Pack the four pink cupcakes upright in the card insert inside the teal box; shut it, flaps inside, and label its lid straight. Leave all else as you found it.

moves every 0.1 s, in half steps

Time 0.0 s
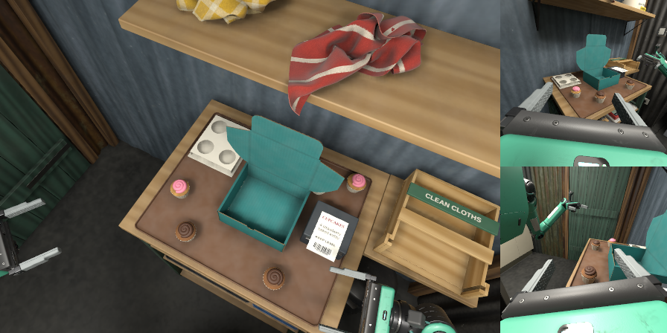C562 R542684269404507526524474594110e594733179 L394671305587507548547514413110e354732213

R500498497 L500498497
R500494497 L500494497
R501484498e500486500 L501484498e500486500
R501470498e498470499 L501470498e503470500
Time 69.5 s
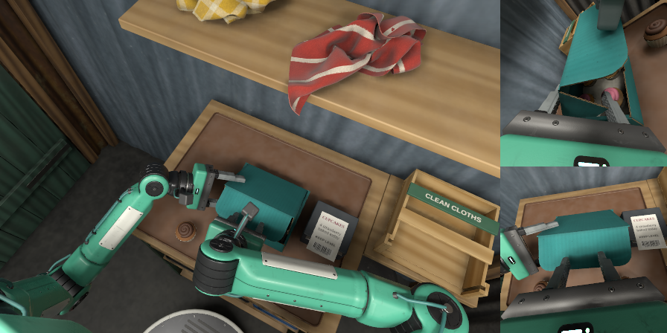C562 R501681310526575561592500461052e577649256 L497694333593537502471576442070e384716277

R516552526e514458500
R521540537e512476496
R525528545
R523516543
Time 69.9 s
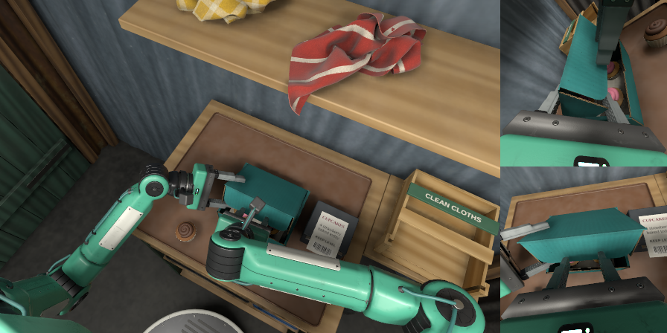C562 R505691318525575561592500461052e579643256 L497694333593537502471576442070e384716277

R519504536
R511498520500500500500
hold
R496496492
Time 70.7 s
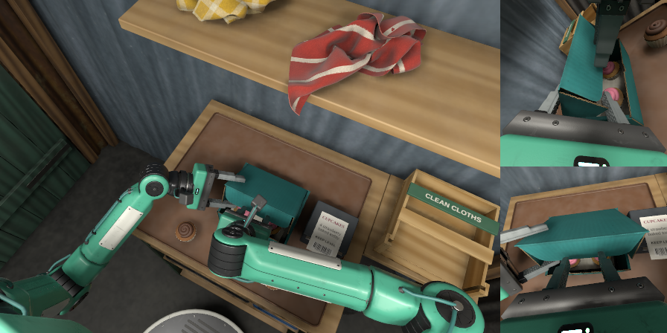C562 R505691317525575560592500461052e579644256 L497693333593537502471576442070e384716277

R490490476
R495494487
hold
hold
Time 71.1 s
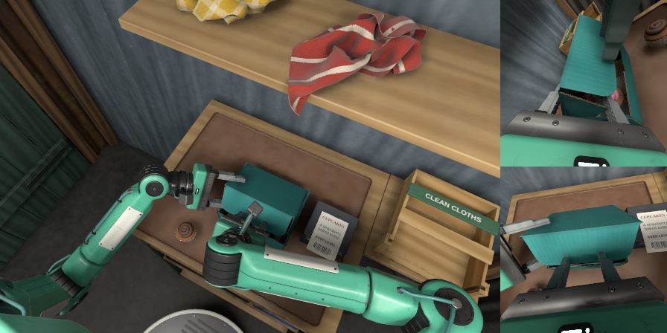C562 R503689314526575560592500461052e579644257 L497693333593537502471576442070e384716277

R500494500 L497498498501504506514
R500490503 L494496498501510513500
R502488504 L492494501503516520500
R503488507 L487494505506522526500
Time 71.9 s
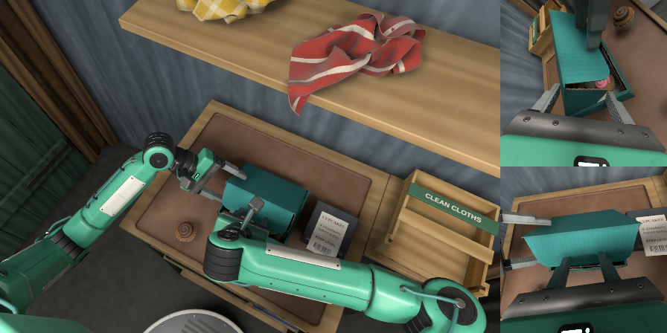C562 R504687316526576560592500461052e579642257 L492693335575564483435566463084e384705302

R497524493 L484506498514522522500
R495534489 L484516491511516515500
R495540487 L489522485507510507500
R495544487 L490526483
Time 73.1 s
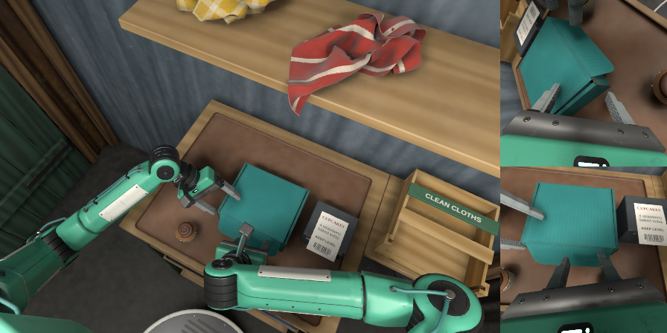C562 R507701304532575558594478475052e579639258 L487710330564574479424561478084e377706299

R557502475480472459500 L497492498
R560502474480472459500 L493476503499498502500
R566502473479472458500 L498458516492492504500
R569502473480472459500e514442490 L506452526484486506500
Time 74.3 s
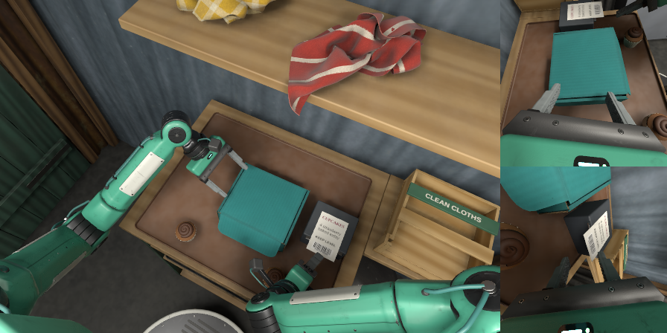C562 R542704291559557558532418548052e582613256 L494697343562572470443516420084e396702309

R511500495495492489500 L534492512473474510500
R505498496498498496500 L526494509483482507500
R500498497 L510496503492490501500
hold
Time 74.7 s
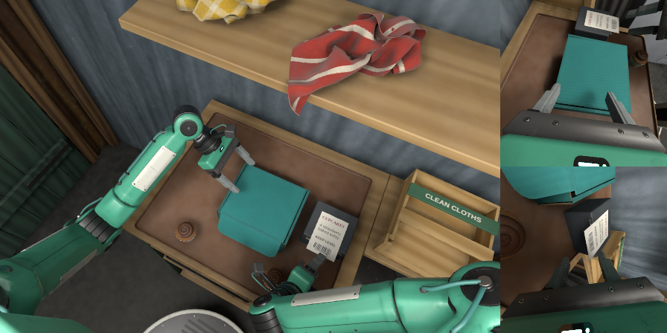C562 R544704290559555559526418551052e581612257 L500696345563571468455500411084e403702310

L498498499500500500500
hold
hold
hold
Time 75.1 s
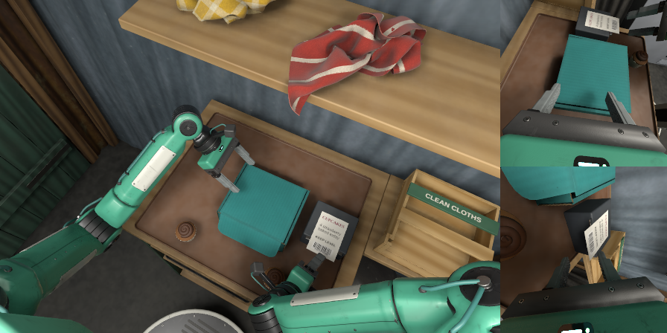C562 R544704290559555558526418551052e581613257 L500696345563571468455500411084e403701310

R496498495498500506540 L495498497506500495500
R493498490498500513540 L492496494514500490500
R492496484495500524540 L486496492523502485500
R489496480493500534526e551490431 L480496491532504476500
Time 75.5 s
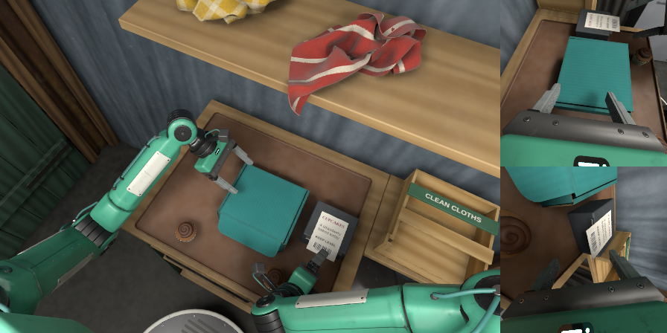C562 R543704289553562557534422553098e585611253 L498695345568569474454512412084e399704307

R487498481493500541500e571512401 L470496484538504471500
R484498484491500547500e578528376 L462494478542504469500
R486498488490498549500e568534369 L459494478544504470500
R485498490491498547500e552538378 L462496481542504469500
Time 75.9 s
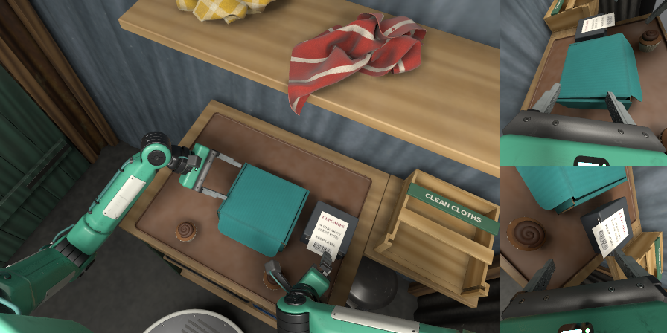C562 R540704285529581551558442558109e601615228 L490694341582556492459548423084e384710293

R481498492491500547500e539534393 L472496485539504469500
R479498492490500549500e523514416 L481496492536504474500
R473496490491500550500e517494431 L489496495526504481500
R468494490492500549500 L493498495515502489500
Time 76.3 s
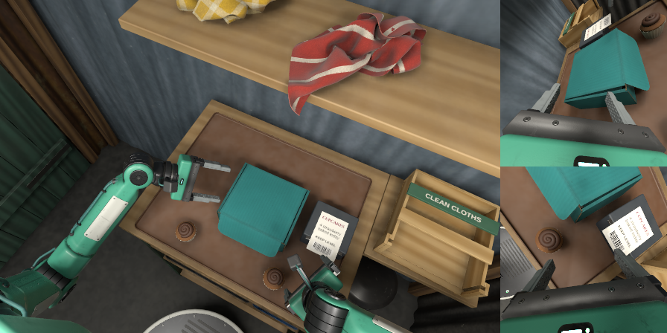C562 R535704283497589545574472561109e607619208 L486694339592540502469573439084e376714280

R468494490492500543500
R470492491492498539500 L498498499501500498500
R479494492495498528500
R487496494497500515500
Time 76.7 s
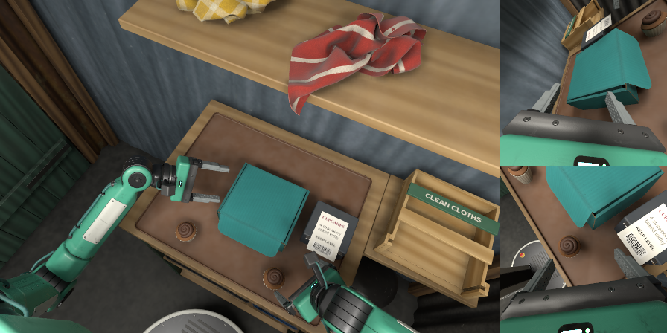C562 R530703282472587540578497562109e608618201 L486693339593537503471576442084e376714278

R491498496498500506500
hold
hold
R498500499500500500500
hold
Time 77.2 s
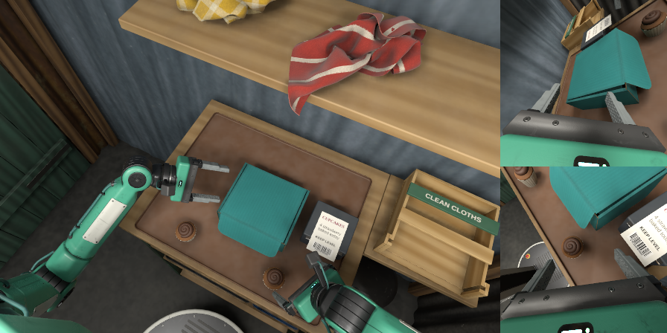C562 R529702281469587539578500562109e608618201 L486694339593538503471576442084e376714278

Re501518488
Re502538480
Re503552475
R500498497e500552476
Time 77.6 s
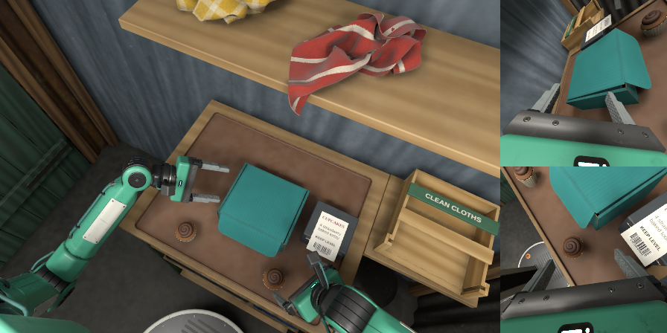C562 R529703281469587539578500562109e608625197 L486694339593538503471576442084e376714279

Re499550477
Re497546480
Re496546482
Re494544484
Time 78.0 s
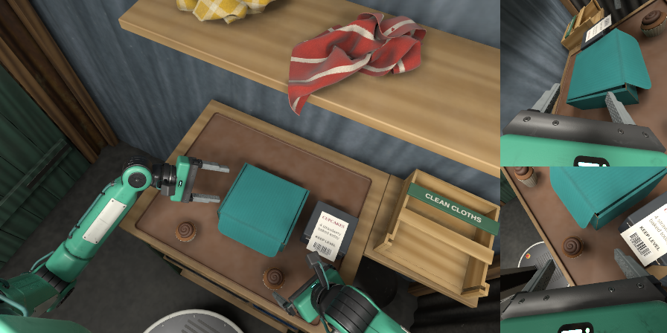C562 R529702281469587539578500562109e608636193 L486693339593538503471576442084e375714278

Re493548483
Re492546484
Re489544487
Re489546485
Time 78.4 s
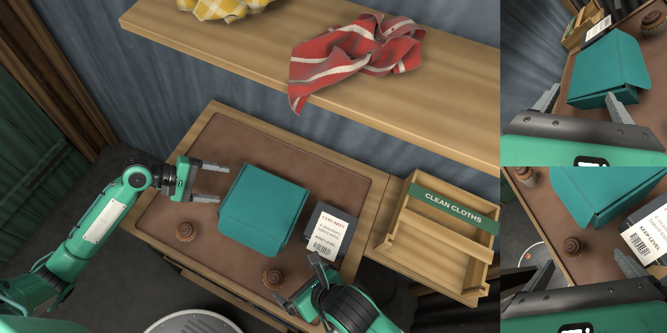C562 R529702281469587539578500562109e606646189 L486694339593538503471576442084e376714278

Re486546488
Re486544488
hold
hold
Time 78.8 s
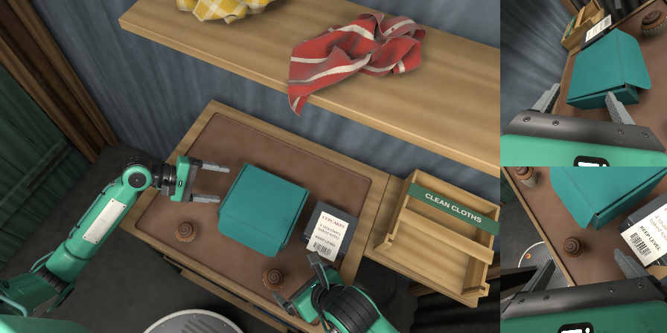C562 R529702281469587539578500562109e603654186 L486693339593538503471576442084e376714278

hold
R496500499504498505500
R492504501505496511500
R484508501509492519500
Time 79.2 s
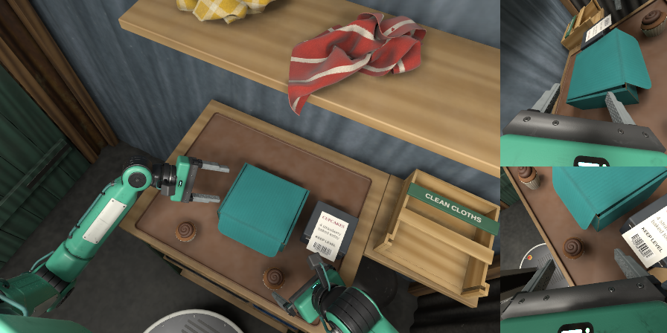C562 R528703281465585540577502563109e603654185 L486694339593538503471576442084e376714278

R479510502513488526500
R475512504516484533500
R472514505519484538500
R471514506519486536500
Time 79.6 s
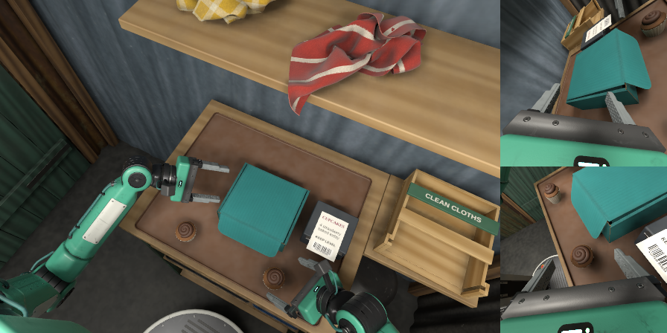C562 R523706282441568544568512572109e602656179 L486694338593538503471576442084e376714278

R473514508517486532500
R474514509513490524500
R476512510510494514500
R483508507505496506500
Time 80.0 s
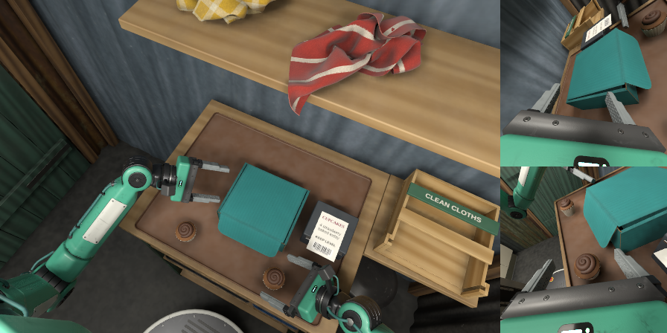C562 R518710284427551544559517579109e599663179 L486694339593538503471576442084e376714278

R485506504
hold
R498500499500500500500
hold
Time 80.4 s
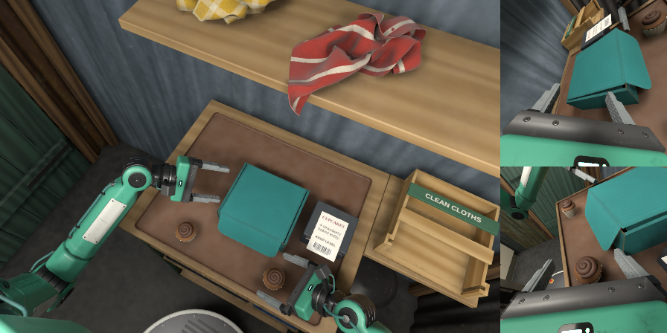C562 R516711285426550544559517579109e598664180 L486694339593538503471576442084e376714278

R498498499
hold
R493500500
R489504502
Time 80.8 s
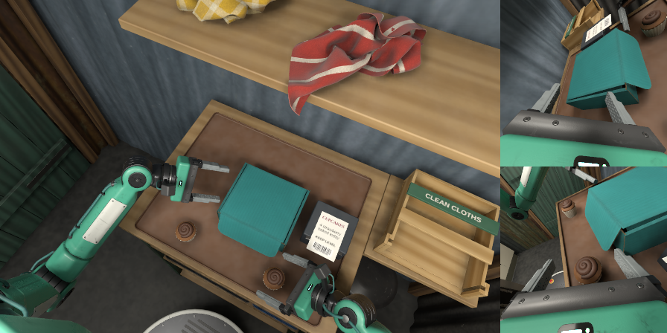C562 R515711285426550544559517579109e598665180 L486694339593538503471576442084e376714278

R485508507
R480512511
R476514513
R476512513
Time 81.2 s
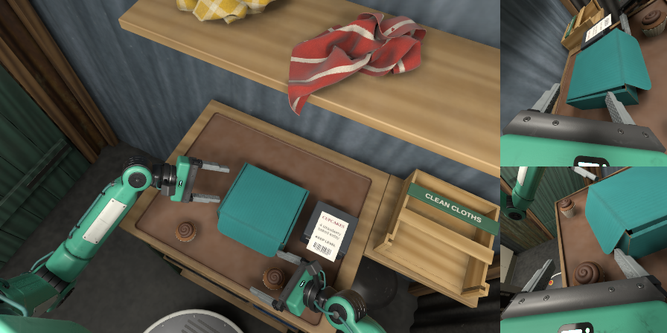C562 R511714288426550544558517579109e597668184 L486694339593538503471576442084e376714278

R477506511
R480500508
R482488504
R484474501
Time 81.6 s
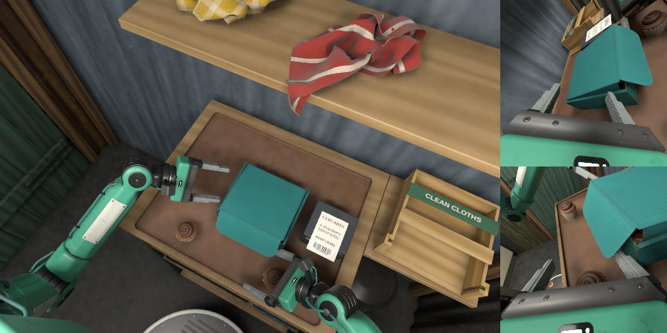C562 R507713290426550544559517579109e596670187 L486694339593538503471576442084e376714278

R488466499497500500500
R493462500496500502500
R499456502495500504500
R500454503491500506500 L498498499
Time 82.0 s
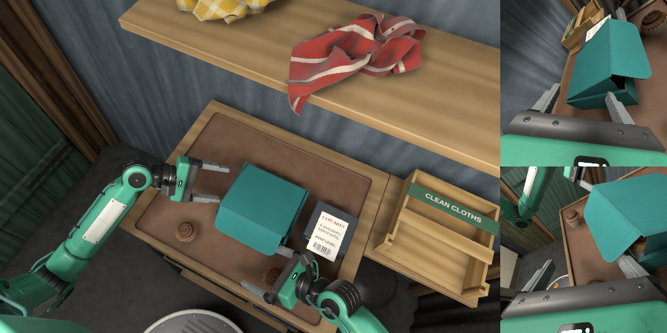C562 R506704290425550542558521578109e598667189 L486694339593538503471576442084e376714278

R501450506484500508500
R501448508480500511500
R503446510479500509500
R503446510477498511500
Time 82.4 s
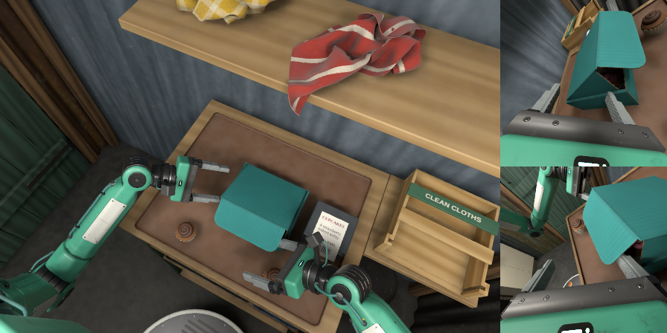C562 R507693292421551535556537574109e599663193 L486693339593538503471576442084e375714278

R505446511476498513500
R505446513477500511500
R507448515477500511500
R507450515479500512500
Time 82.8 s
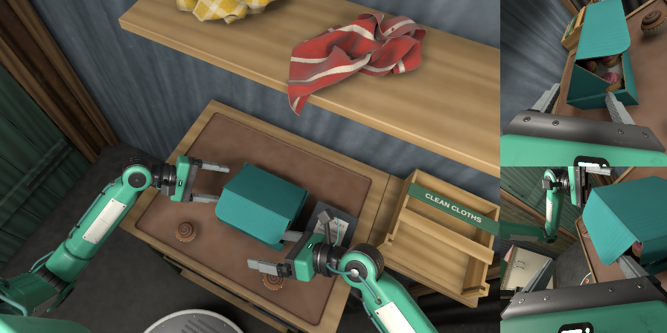C562 R509682296416549525552555566109e600660200 L486693339593538503471576442084e375714278

R504462512484500508500
R503476507489500505500
R500488503
hold
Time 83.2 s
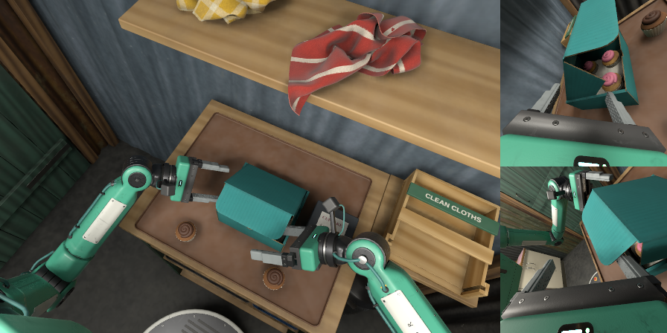C562 R510677297415547522550561562109e600658203 L486693339593538503471576442084e375714278

hold
R497498498
hold
L502498497
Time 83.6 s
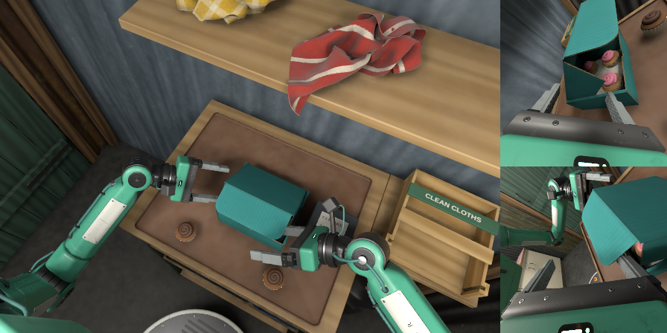C562 R510677297415547522550561562110e600658203 L486694339593538503471576442084e375714278

R498498499 L507498493
L517498490501502498500
L525500486
L530500485500502500500
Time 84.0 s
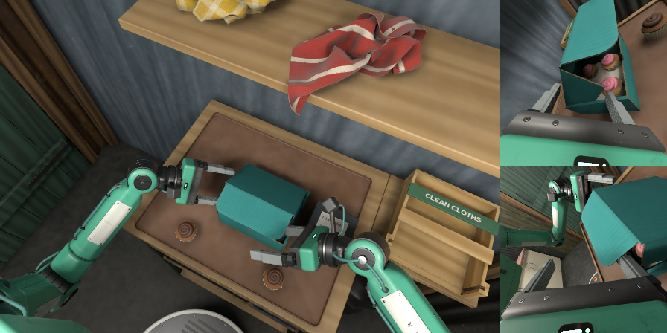C562 R510677297415547522550561562110e600658203 L490693336593537502471576442083e378715278

L532500483500502500500
R502498497 L529502486
R510498493 L520498489501502498500
R519500487 L510498493
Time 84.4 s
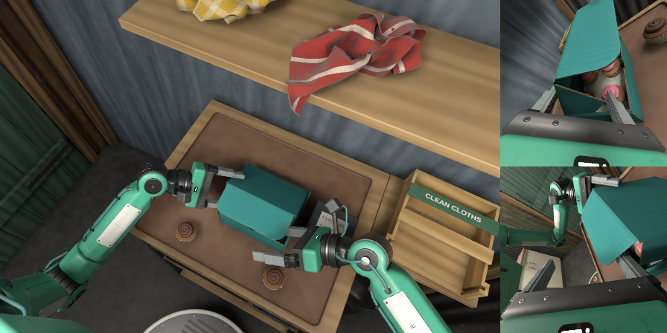C562 R512677297415547522550561562109e601658202 L496694334593537501470577443084e382715278

R530500482500502497500
R530498482499508494500 L500498497
R524496487500518490500
R511498498500528483500
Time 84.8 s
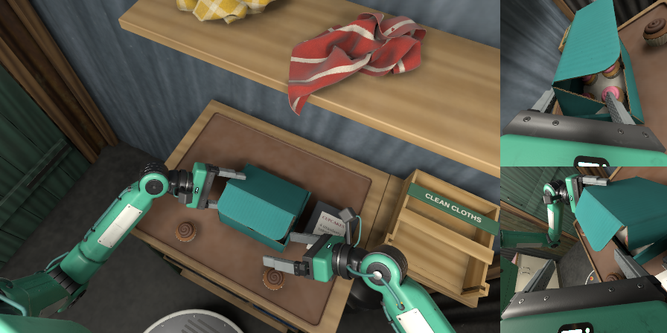C562 R518677294421553531560557556109e603655195 L496694334593537501470577443084e383715278

R498498506497536476500
R489494509497542473500
R485492511497544473500
R481490513498546472500
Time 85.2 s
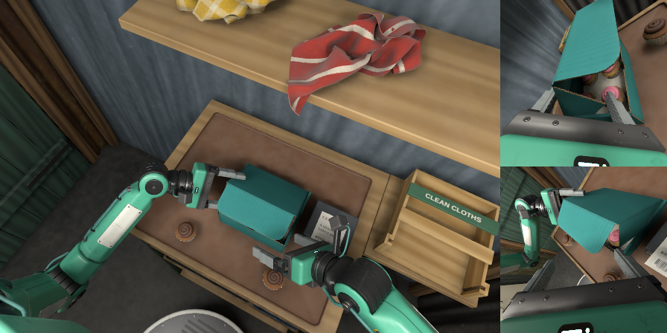C562 R516676296446567551584543532109e605647196 L496694334593537501470577443084e383715278

R478488517498546472500
R474484519498546472500e479508603
R469484522498546472500e468506627
R466488527500546473500
